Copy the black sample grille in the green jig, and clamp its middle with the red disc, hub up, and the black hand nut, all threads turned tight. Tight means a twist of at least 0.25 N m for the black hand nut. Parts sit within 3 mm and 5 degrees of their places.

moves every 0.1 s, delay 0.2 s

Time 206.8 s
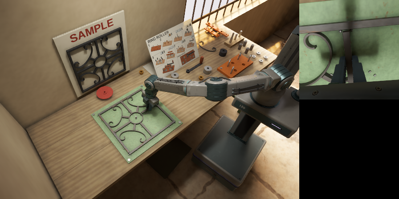C552 R501779448492599494562501421011e578689411

R502502501502500498500
R501503501503500496500
R501503500504500495500
R501503501504500496500
R500503500503500497500
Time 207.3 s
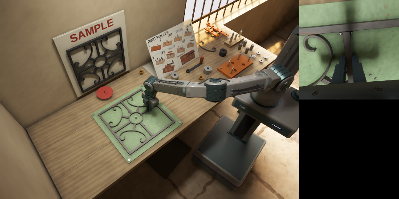C552 R501780448497600498562500422011e578691411

R500503500502500498500
hold
hold
hold
R500501500500500499510
R500501500500500499508
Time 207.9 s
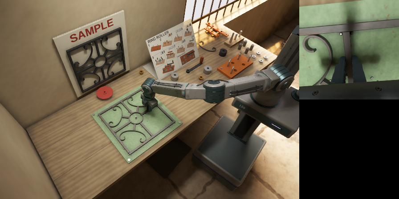C552 R501781449500600501562501422011e577694412

hold
hold
R501496499e501502496
R500491500e502496497
R500483499e503491496
